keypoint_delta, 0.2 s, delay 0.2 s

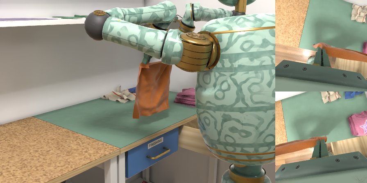R 162 199 1474, -34 89 29, 65 -1 76, 2. L 35 202 1321, -33 90 28, 65 0 76, 3. Base. Camera 1312, 0 24 97, 100 0 0

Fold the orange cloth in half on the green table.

R519497481515511482521511489 L521497482520511489514511483 B500500500
